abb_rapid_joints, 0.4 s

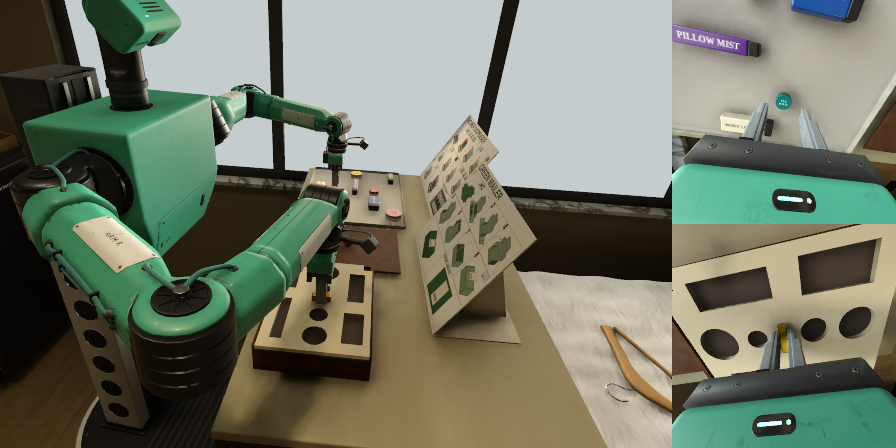R joints 91 36 -93 118 -91 87 -103, 480 -101 926, 0 0 -100, 9 -100 0, 11. L joints 116 100 -121 118 -97 87 25, 387 546 887, 0 0 -100, 11 -99 0, 45. Torso joints 588. Base. Camera 608 -749 1469, -14 86 -49, 98 19 4
T_ROB_R: MoveAbsJ [90.6,35.6,-92.7,117.9,-90.9,87.4,-102.7], vmax, fine, tool0;
T_ROB_R: g_MoveTo 11.3;
T_ROB_L: MoveAbsJ [115.9,100.0,-120.8,117.9,-96.6,87.1,25.5], vmax, fine, tool0;
T_ROB_L: g_MoveTo 44.5;
Set_torso [588.2];
Set_base [0.0,0.0,0.0];

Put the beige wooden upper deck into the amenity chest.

T_ROB_R: MoveAbsJ [90.4,33.6,-92.7,117.4,-91.2,87.5,-101.4], vmax, fine, tool0;
T_ROB_R: g_MoveTo 0.0;
T_ROB_L: MoveAbsJ [115.9,100.0,-120.9,117.7,-96.6,87.0,25.4], vmax, fine, tool0;
T_ROB_L: g_MoveTo 44.0;
